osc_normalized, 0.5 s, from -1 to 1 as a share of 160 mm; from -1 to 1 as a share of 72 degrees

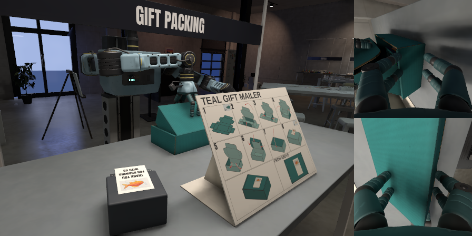R 477 29 125, 10 0 -100, -100 0 -10, 79, tips 19 -48 131, 19 48 131, -19 48 131, -19 -48 131. L 457 153 60, 1 -80 -60, 0 60 -80, 40, tips 18 27 131, 19 -29 131, -19 -28 131, -19 27 131. Base. Camera 1166 -608 349, -74 62 -26, 64 77 3

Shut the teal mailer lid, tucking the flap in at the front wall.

[-0.013, -0.023, -0.109, 0.002, -0.008, -0.006, -0.16, 0.000, 0.007, 0.000, 0.000, 0.000, 0.000, 0.000, 0.000, 0.000, 0.000, 0.000, 0.000, 0.000, 0.000, 0.000, 0.000, 0.000, 0.000, 0.56, 0.000, 0.000, 0.000, 0.000, 0.000, 0.000, 0.000, 0.009, 0.000, 0.000, 0.000, 0.000, 0.000, 0.000, 0.000]
